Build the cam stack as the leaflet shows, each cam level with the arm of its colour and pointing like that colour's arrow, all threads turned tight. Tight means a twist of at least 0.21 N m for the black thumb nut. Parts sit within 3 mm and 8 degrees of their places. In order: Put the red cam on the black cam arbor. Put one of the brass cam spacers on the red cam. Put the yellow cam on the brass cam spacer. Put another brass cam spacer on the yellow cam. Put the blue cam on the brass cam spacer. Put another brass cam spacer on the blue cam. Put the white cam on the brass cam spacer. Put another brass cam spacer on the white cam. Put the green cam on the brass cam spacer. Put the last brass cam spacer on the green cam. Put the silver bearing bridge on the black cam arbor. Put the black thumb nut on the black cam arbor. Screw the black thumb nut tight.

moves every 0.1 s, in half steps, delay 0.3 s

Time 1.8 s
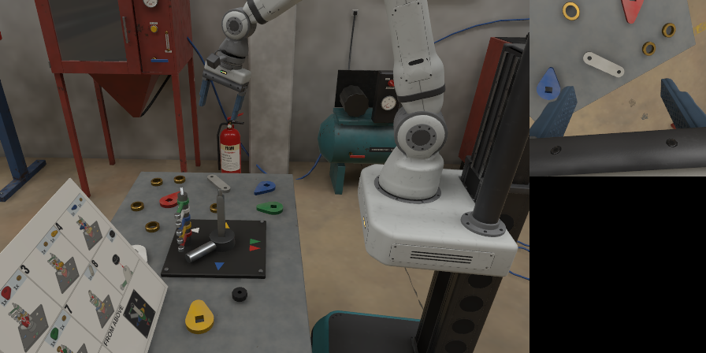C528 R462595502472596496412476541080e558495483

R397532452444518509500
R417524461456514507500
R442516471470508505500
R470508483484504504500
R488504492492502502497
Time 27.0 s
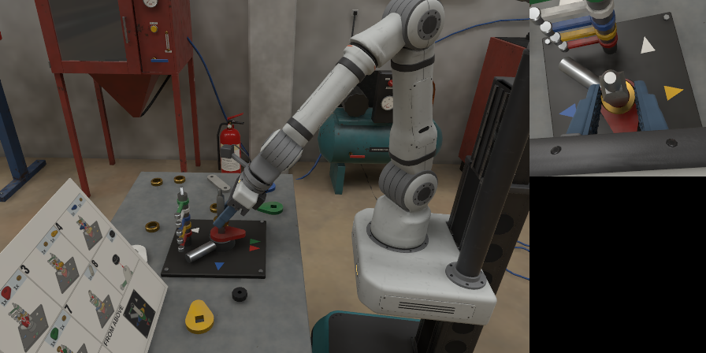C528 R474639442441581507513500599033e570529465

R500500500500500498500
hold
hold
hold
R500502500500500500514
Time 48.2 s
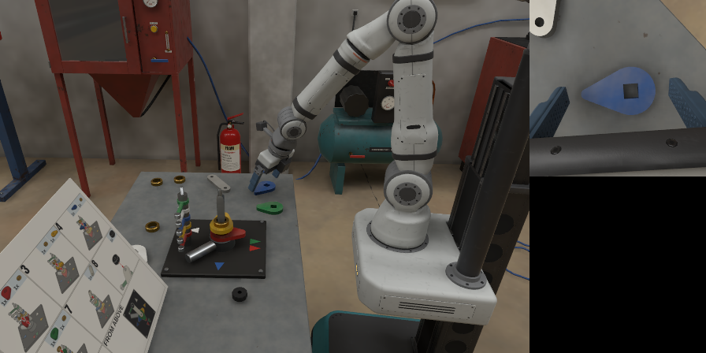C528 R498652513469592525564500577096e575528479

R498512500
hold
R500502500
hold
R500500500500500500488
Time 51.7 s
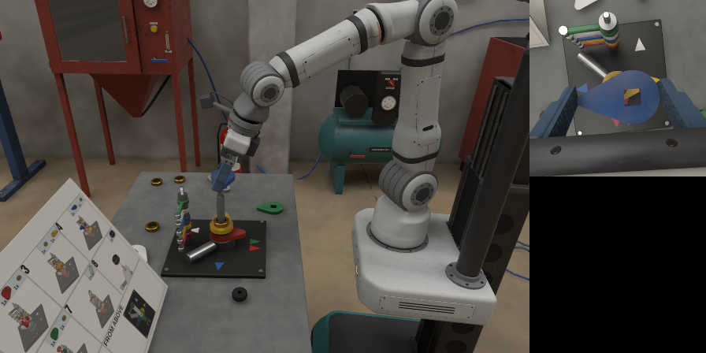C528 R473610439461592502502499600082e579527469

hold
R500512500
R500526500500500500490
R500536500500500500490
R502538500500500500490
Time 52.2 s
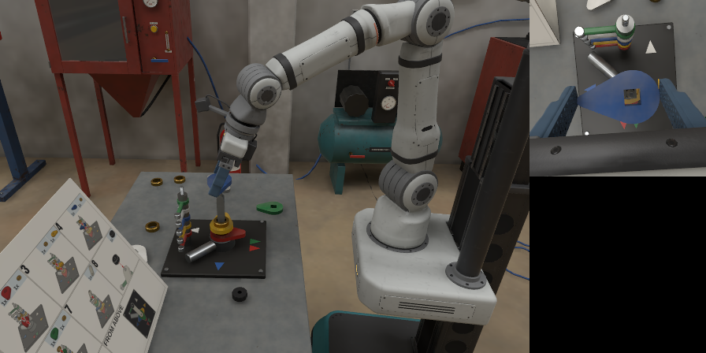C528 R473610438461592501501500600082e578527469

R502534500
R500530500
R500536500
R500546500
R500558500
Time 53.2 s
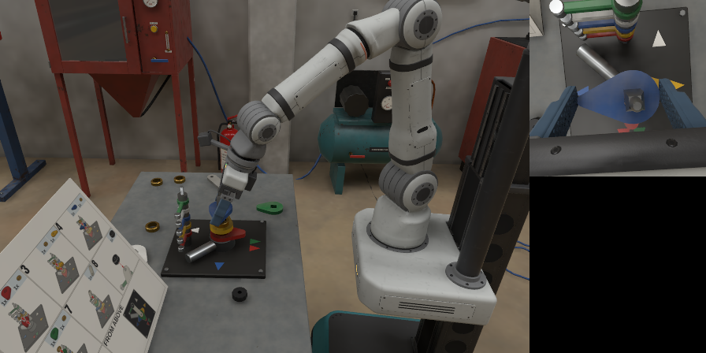C528 R473633438461592501501499600082e570529466

hold
R500500500500500500512
hold
hold
hold
hold
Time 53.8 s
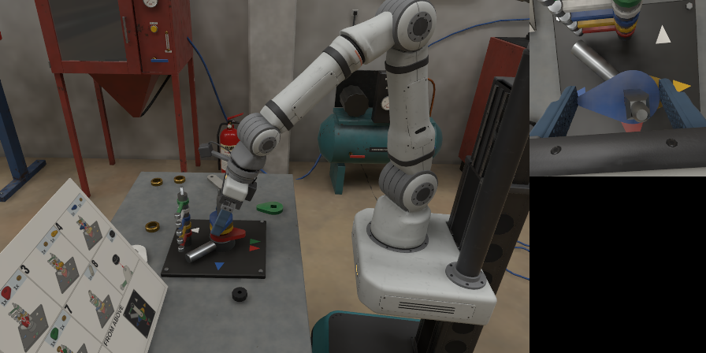C528 R473634438461592501501500600082e569529465

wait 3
R502484500
R504464500500500500497
R500436502
R488418504
R458418507500498500500
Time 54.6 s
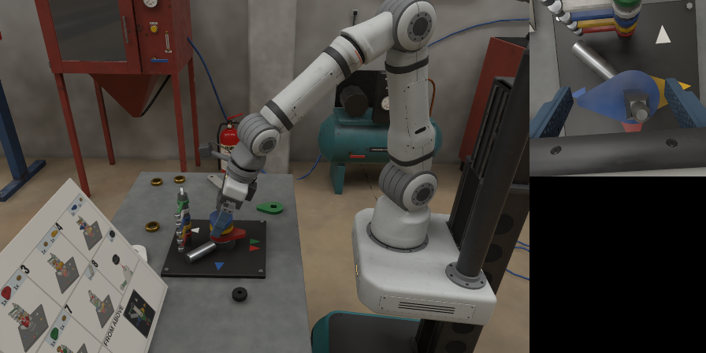C528 R473633438461592501501499600094e570529466

R430432513500498502475
R404460518500498502500
R392482524500498502475
R389512532500498502500
R397536542500498502491
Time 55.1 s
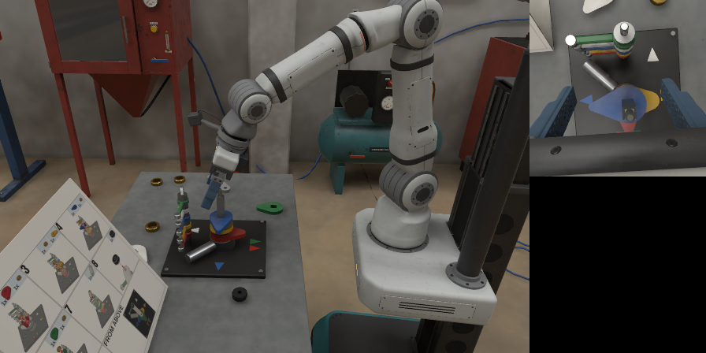C528 R464615439461592500500500600078e568529467

R415562549500498504500
R431580553500496504500
R445592555
R453596553500498502500
R459594545
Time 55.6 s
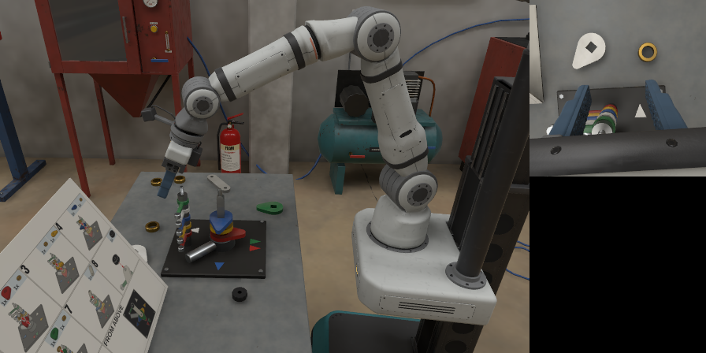C528 R438625450459591499497500600055e547537466

R465588535500498502500
R476568520
R486548510
R494522502
hold
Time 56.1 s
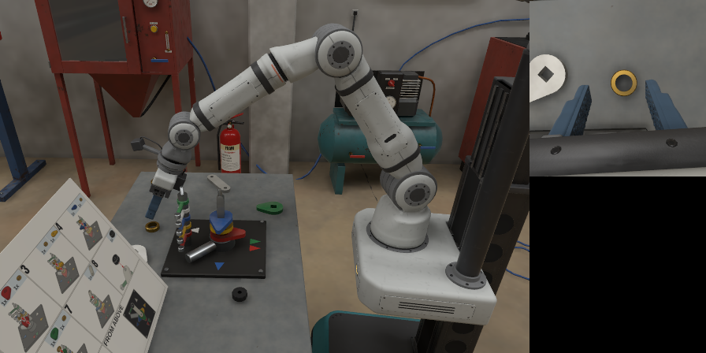C528 R428647460458591498496500600055e532546469

hold
hold
hold
R498506498
R496514496500500500493
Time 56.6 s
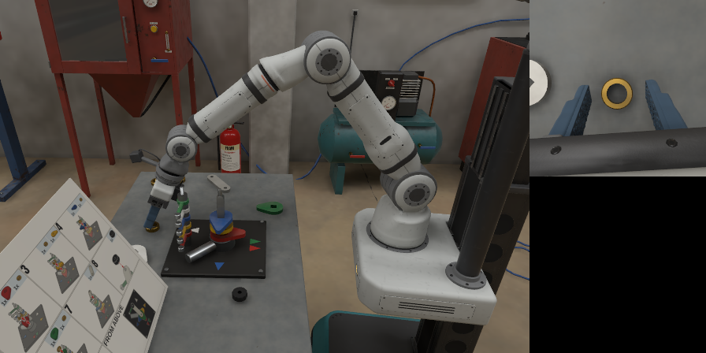C528 R427650460458591498496500600055e530547469

R496522496
R498524498500500500491
R500520500
R500514500
R500506500
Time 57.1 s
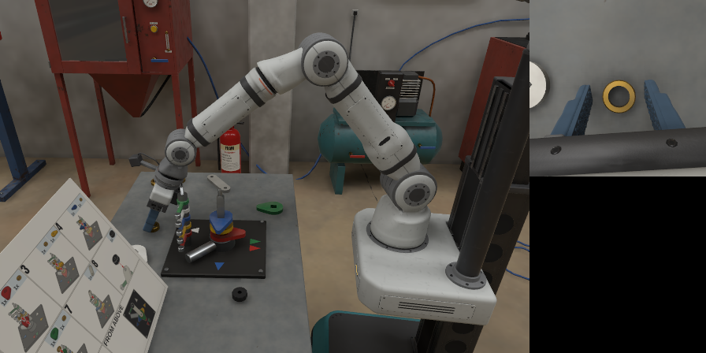C528 R426653460458591498496500600046e528549469

hold
hold
R500498500500500500485
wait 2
R500500500
hold
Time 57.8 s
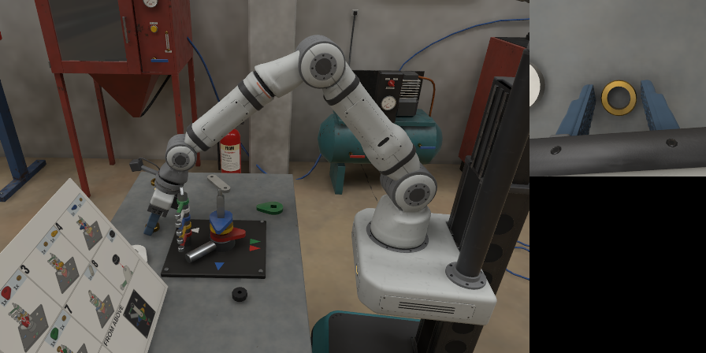C528 R426655460458591498496500600046e527550468

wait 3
R502486500
R506468498
R516436496
R526412494
R542398497
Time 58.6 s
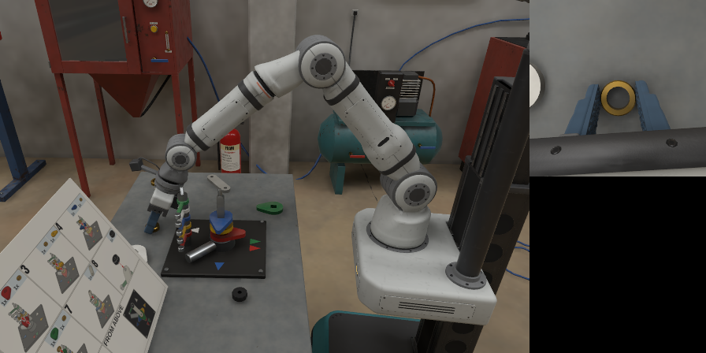C528 R426654460458591498496500600035e529548469

R554398499
R566404497
R574410491
R582420479
R587430468
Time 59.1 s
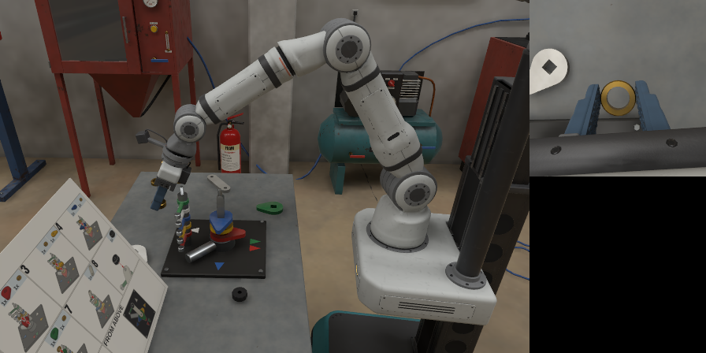C528 R435632459458591498495500600035e546537469

R591444456
R593456450
R591468444
R585476443
R563484455500500500500
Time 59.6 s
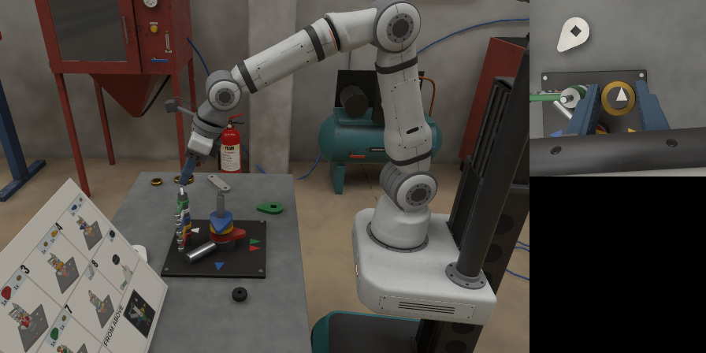C528 R457614452458591498496500600035e570529470

R541492471
R518498484
hold
hold
hold
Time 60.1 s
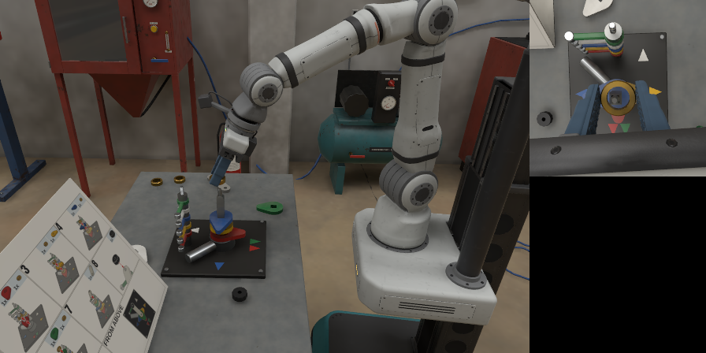C528 R473610441458591498496500600035e582527471

R500510500
R498522500500500500490
R498534500
R498536502
R500534502
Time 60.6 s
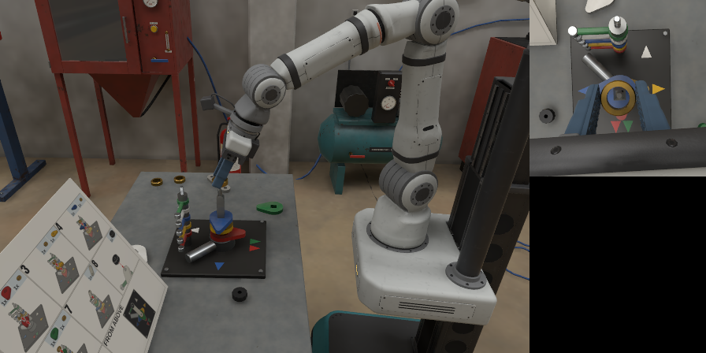C528 R473612441458591498496500600035e581527470

R500530500
R500532500
R500538500
R500548500
R500554500
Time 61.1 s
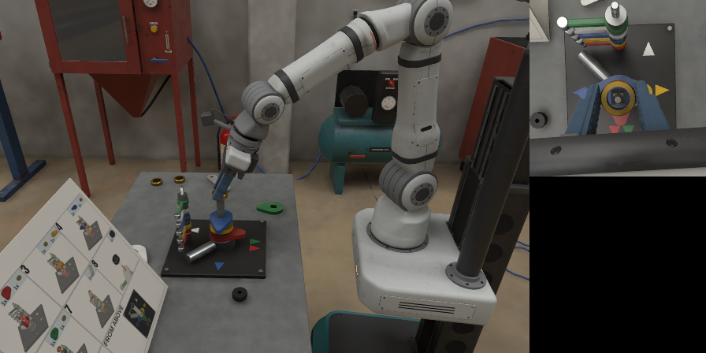C528 R473621441458591498496500600035e578527469

R500546500
R500530500
R500512500
hold
hold
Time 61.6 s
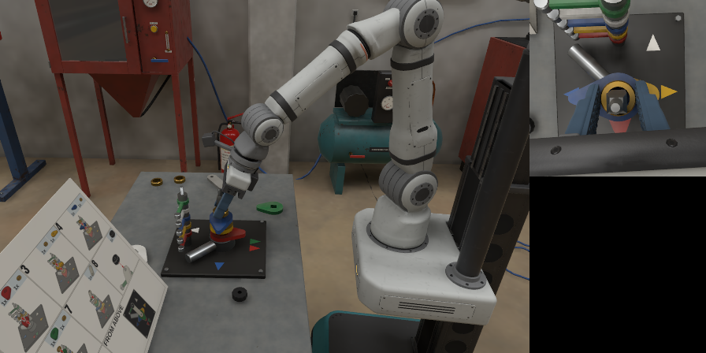C528 R473631441458591498496500600035e573528468

R500502500500500498512
hold
hold
hold
hold
hold
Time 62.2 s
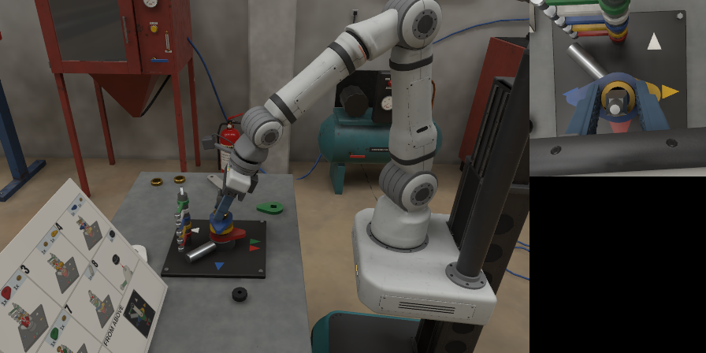C528 R473632441458591498496500600041e572528467

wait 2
R502486500500498500500
R504468498500492500503
R502440498500480500500
R496422496500468500507
R478422496500454500500
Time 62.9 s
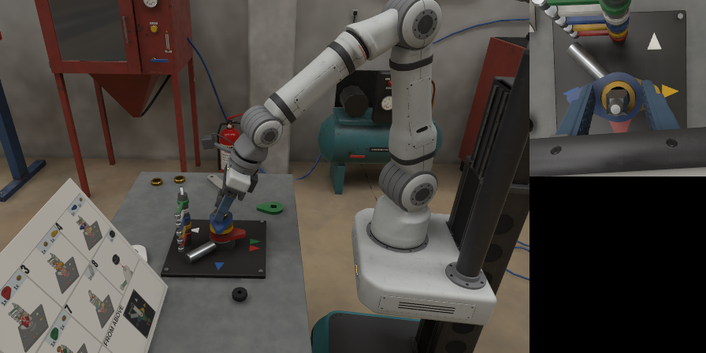C528 R473629441459591497494500600047e574528468

R460436493500444500513
R442460491502438498500
R432476489502436498506
R428486491502434500500
R426492493500434500504
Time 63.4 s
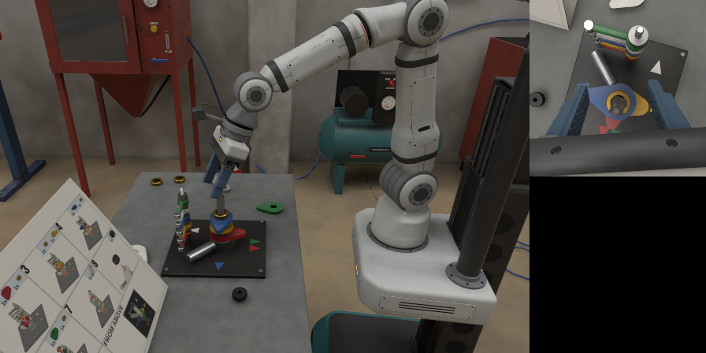C528 R467613440463591482456500590060e574528470

R428498493500434500500
R428506493502436500503
R430516493502436500500
R432526495502436500500
R434544497500436500500
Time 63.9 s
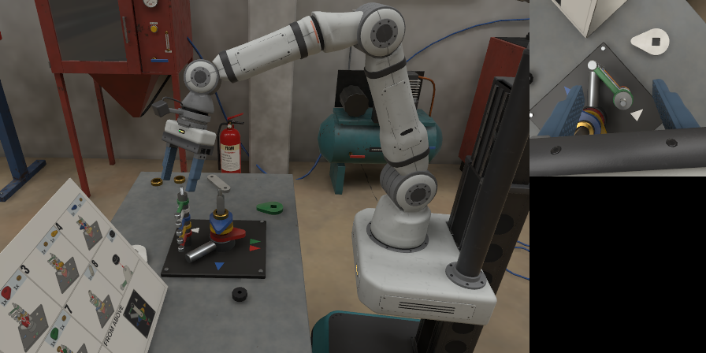C528 R449611437479592465415500552072e550535469

R438560497500436500500
R442572497500436500500
R446578497502434502500
R454584499502436502500
R462588497500438502500
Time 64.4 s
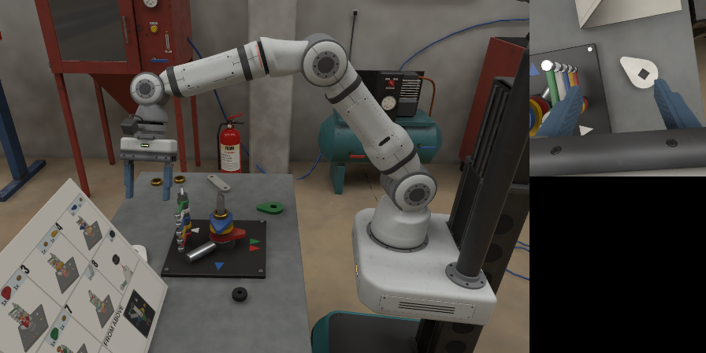C528 R432623436501592460400501499072e523553468

R472590494500450500500
R482586490500462500500
R494564488500478500500
R500542490500490502500
R502518494
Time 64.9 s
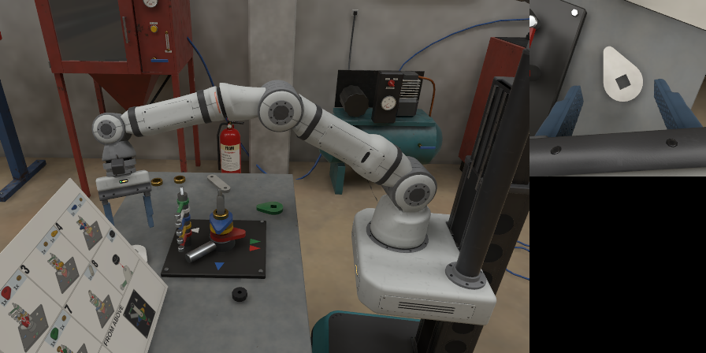C528 R424645435519592465412500453072e504577465

hold
hold
hold
R502506496
R504512494500500500494
R504518492
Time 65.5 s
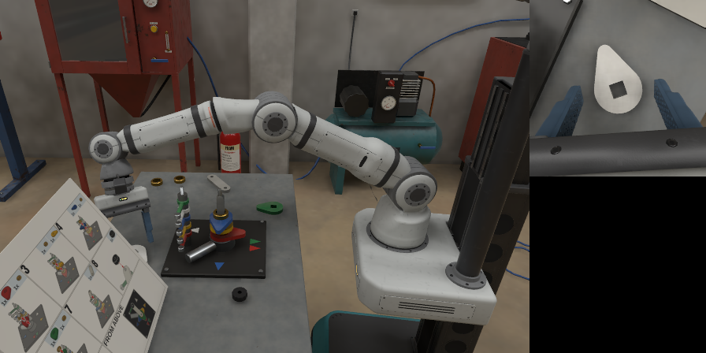C528 R424650433520592466414500449072e503580464

R504520494500500500492
R502518496
R502512498
R500504500
hold
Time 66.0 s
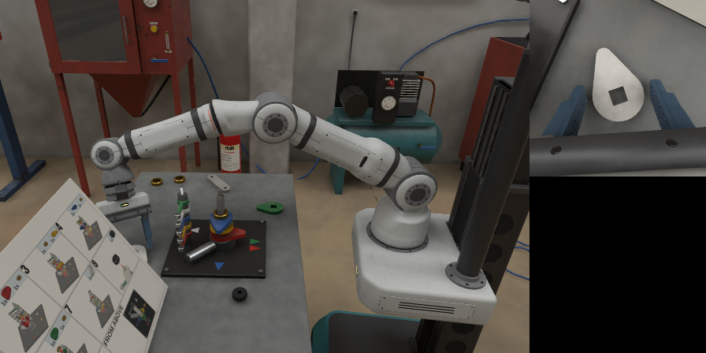C528 R425655432520592466414500449064e503580464

hold
R500500500502500500488
hold
R500500500500500500500
hold
hold
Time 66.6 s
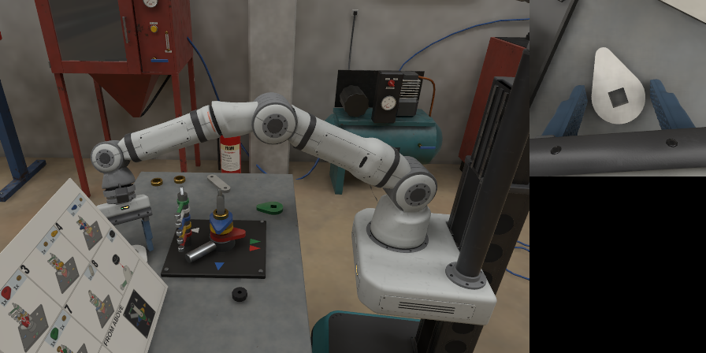C528 R425655432520592467414500449054e503580463

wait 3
R502488500500508500500
R504476500500518500500
R506452498500534500500
R508436496500550500500
R512426494500560500500
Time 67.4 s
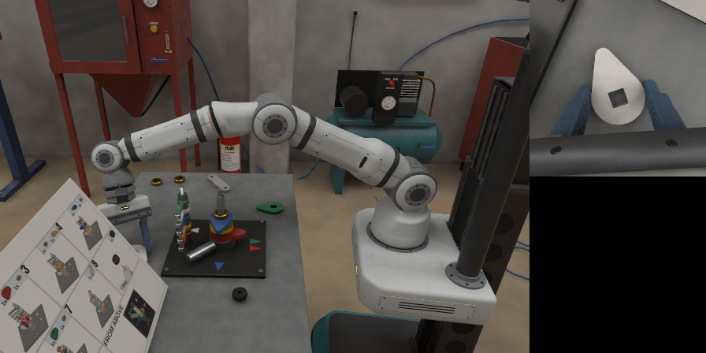C528 R425654432519592466412500452054e504578464

R518426494500564502500
R524430490500564502500
R528432488500566500500
R530434487500566500500
R530436487500566500500
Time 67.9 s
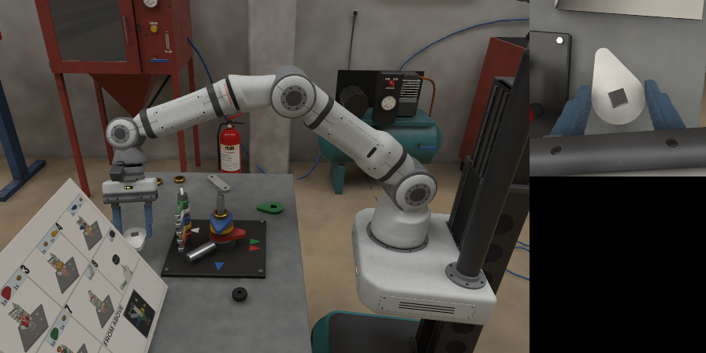C528 R427639431501592461400500496054e518559465

R534438489500564500500
R536442491500564500500
R538446497500566500500
R542448499500566500500
R548454505500566498500
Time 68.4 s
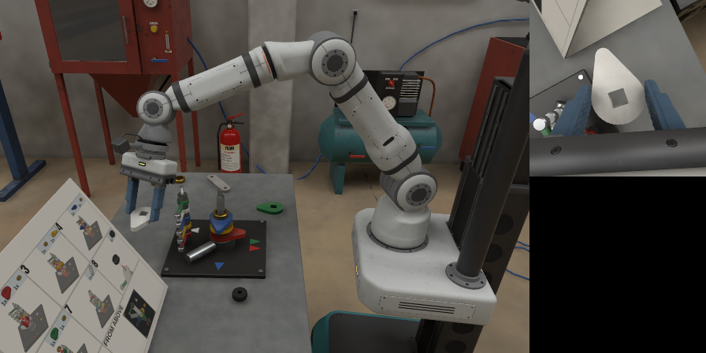C528 R435623428480592467414500550054e537543464

R552460509498566498500
R558466515498566500500
R564472521500566500500
R574480527500566500500
R577488533500566498500
